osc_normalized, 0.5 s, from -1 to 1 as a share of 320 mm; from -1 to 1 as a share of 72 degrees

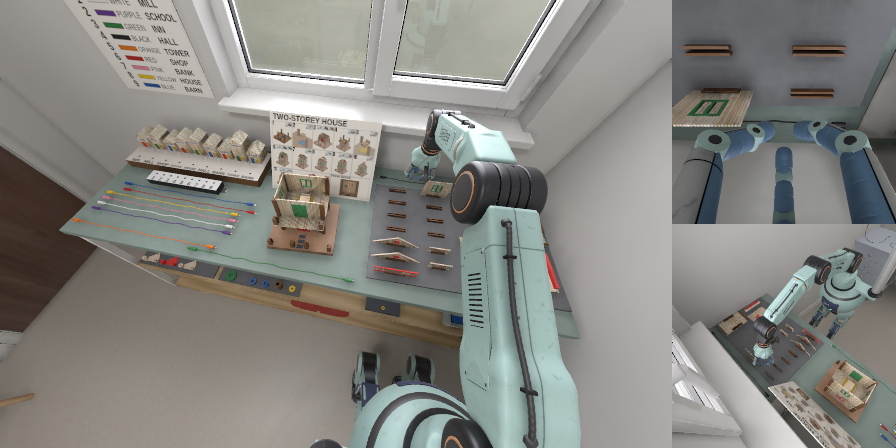R 716 54 862, 22 1 -97, 45 88 11, 23, tips 0 -19 147, 17 10 147, -17 10 146. Base. Camera 42 226 1478, 53 11 -84, 21 -98 0

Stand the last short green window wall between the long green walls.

[0.000, 0.000, 0.000, 0.000, 0.000, 0.000, 0.68, 0.000, 0.000, 0.000, 0.000, 0.000, 0.000, 0.000, 0.000, 0.000, 0.010, -0.226, 0.000]
